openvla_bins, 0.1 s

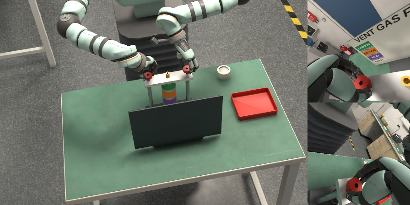R -23 -102 1763, 8 66 74, 65 -60 47, 23, tips 13 22 104, 18 58 105, 3 57 105. L 124 -128 1770, 8 66 74, -71 -49 51, 24, tips 14 -22 104, 18 -59 105, 3 -58 105. Base. Camera 1479, -8 -66 -75

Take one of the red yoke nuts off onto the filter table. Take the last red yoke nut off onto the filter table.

128 128 128 128 128 128 27 128 128 128 128 128 128 128 128 128 128 128 128 128 128 128 27 128 128 128 128 128 128 128 128 128 128 128 128
